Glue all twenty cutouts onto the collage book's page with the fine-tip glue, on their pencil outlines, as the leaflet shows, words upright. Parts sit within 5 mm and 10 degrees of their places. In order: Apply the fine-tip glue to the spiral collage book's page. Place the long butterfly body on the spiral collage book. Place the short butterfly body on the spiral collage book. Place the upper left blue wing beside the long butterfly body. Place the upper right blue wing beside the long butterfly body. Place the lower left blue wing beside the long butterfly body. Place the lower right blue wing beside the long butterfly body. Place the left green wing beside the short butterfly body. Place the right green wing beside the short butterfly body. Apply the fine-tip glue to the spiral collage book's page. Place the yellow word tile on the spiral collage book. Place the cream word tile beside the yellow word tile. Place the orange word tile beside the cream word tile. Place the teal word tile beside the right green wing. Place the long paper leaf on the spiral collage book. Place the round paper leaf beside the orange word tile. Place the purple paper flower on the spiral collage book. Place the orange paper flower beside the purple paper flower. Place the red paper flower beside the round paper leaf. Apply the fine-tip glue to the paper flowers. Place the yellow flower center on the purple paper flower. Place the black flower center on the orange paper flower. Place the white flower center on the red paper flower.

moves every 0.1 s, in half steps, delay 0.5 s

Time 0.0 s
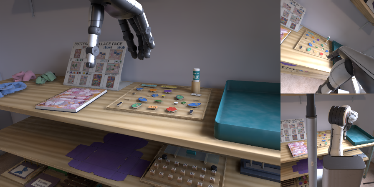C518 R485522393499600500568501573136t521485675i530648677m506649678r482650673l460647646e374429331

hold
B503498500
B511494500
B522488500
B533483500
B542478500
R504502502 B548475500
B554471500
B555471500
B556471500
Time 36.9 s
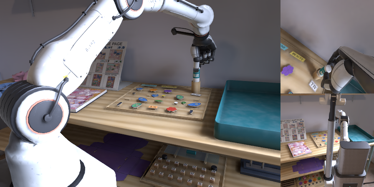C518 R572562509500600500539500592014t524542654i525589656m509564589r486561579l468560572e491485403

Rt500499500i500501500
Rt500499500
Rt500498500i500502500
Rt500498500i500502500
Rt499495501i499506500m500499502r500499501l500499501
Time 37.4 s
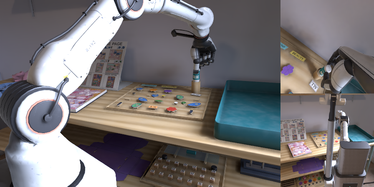C518 R572563509500600500539500592014t524542654i525589656m509564589r486561579l468560572e492486403

Rt500495500i499507500m500499507r500498506l501497504
Rm500499508r500498505l502496506
Rm500500509r500498509l501499506
Rm500500508r500500506l501499504
Rm500499507r500500505
Rt500501500r500500503l500500502
Rm500499502r500500503l500500502
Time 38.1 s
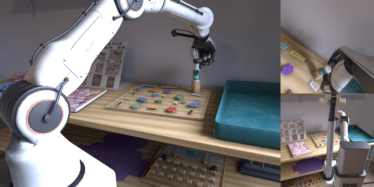C518 R572563509500600500539500592024t523535655i524597656m509563594r486559583l469557575e492486403

Rm500500501r500499502l500500502
Rr500499502l501500502
Rl501500502
R499494497t500503500i500498500l501500502
R499480497t501508500i501492500
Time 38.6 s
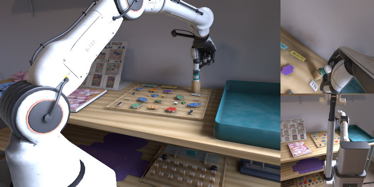C518 R572563509500600500539500592025t524534655i524598656m509562605r486558591l469556581e492486403

R499464497500498500500t500512500i501488500
R489444494500494500500t500510500i501488500
R476434490500488500500t500507500i501495500
R453446482501478498500t500494500
R434470474500470500500t500496499i500497499m500500499r500500499l500500499
R425488471497466501500t500498500i500498500m500500501r499500500l500500501
R423494470497464501500t500506500i500498500
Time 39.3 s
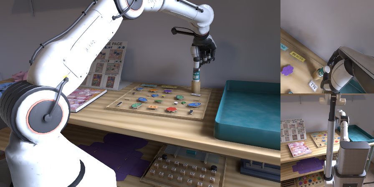C518 R572560509500600500538500592014t524542655i524592656m509562605r486557594l470556584e491485403

R425500471499464502500t500503500i500499500m500500501l500500501
R423502470498464504500t501505498i501495498m500500497r500500497l500500498
R423502470498464504500t500499500i500499500m500501500r501500500l501500500
R423504470498464504500t500502499i500498499m500500499r500500499l501500499
R425506471498464504500t500500501i500502501m500500502r500500502l501500501
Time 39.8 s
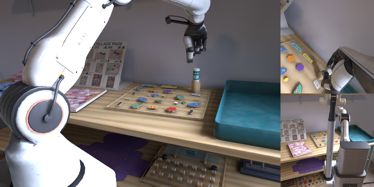C518 R559549504501600500517499599009t524543654i525585656m509562605r486557593l470556584e485476396

R425508471498464504500t500501501i500501501
R423510470498464504500t500501501
R423512470499464502500
R425514471499464502500
R426516469496464503500
